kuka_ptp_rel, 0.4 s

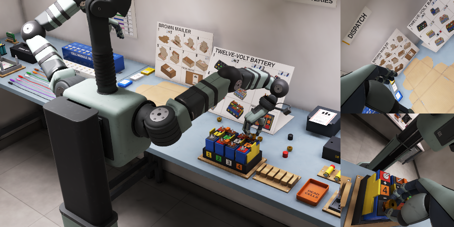R joints 107 11 9 46 70 -99 142, 496 -292 127, -1 0 -100, -79 62 1, 14, tips 12 26 104, 20 53 105, 5 52 105, -9 36 47. L joints 170 60 50 103 84 -19 -53, 435 360 400, 0 0 -100, -100 0 0, 81, tips 13 10 103, 18 -89 104, 3 -89 105, -11 -90 102. Torso joints 741. Base. Camera -822 -1018 1087, 66 57 -50, 63 -78 -6

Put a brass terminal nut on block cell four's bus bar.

R: PTP_REL {A1 2.15, A2 -5.07, A3 -6.34, A4 4.88, A5 -10.29, A6 1.42, A7 -5.30}
R: GRIP(15.9)
R: SET_thumb({thumb_x -2.0, thumb_y -9.3, thumb_z 2.1})
R: SET_index({index_x 1.0, index_y 6.1, index_z 1.1})
R: SET_middle({middle_x 0.0, middle_y 5.1, middle_z 1.1})
L: PTP_REL {A1 0.03, A2 0.11, A3 -0.05, A4 -0.05, A5 0.02, A6 0.03, A7 -0.13}
